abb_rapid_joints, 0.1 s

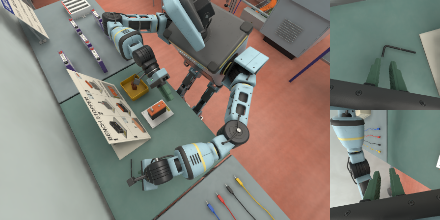R joints 137 26 -85 112 -77 36 84, 436 111 220, 9 86 -50, 16 -51 -85, 20. L joints 125 31 -89 54 -82 68 -14, 744 249 61, 37 -28 -89, -59 -81 1, 20. Torso joints 345. Base. Camera 671 345 810, -28 -31 -91, -73 68 -1
T_ROB_R: MoveAbsJ [137.4,25.9,-85.1,111.8,-77.3,35.8,84.0], vmax, fine, tool0;
T_ROB_R: g_MoveTo 19.9;
T_ROB_L: MoveAbsJ [125.5,31.5,-88.7,54.4,-81.9,68.2,-14.0], vmax, fine, tool0;
T_ROB_L: g_MoveTo 19.5;
Set_torso [345.5];
Set_base [0.0,0.0,0.0];

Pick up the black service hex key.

T_ROB_R: MoveAbsJ [137.2,25.9,-85.1,111.9,-77.4,35.6,83.9], vmax, fine, tool0;
T_ROB_L: MoveAbsJ [125.2,30.7,-88.5,52.9,-81.9,67.7,-15.2], vmax, fine, tool0;
Set_base [-0.1,-0.1,0.0];
